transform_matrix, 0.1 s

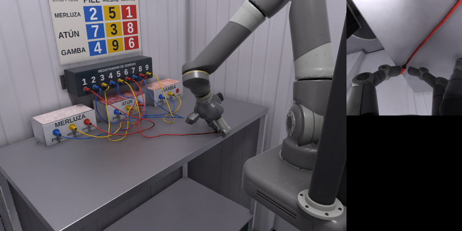R 415 -3 7, 3 -46 -89, 99 -10 9, 15, tips 0 -20 157, 30 125 157, 0 18 160, -30 125 157. Base. Camera -266 682 475, 76 -52 -39, -58 -82 -2
matrix: 0.131 0.991 0.030 0.415 0.882 -0.102 -0.460 -0.003 -0.453 0.086 -0.887 0.007; gripper: 0.015; thumb: 0.000 -0.020 0.157; index: 0.030 0.125 0.157; middle: 0.000 0.018 0.160; ring: -0.030 0.125 0.157
base: 0.000 0.000 0.000

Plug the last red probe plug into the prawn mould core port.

matrix: 0.131 0.991 0.031 0.416 0.882 -0.102 -0.460 -0.003 -0.453 0.088 -0.887 0.007; gripper: 0.006; thumb: 0.000 -0.016 0.157; middle: 0.000 0.014 0.160
